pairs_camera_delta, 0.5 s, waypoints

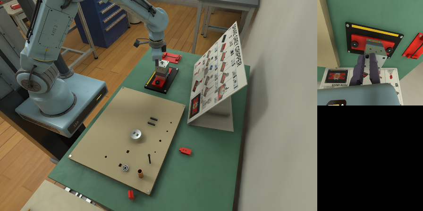R -9 -215 837, 1 64 77, -3 -77 64, 13. Base. Camera 602, -2 -64 -77

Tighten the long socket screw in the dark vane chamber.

position x=-5 y=+3 z=-1 rotation rx=-1.1 ry=-37.9 rz=-45.8 | base forward=+0 left=+0 turn_left=+0.0
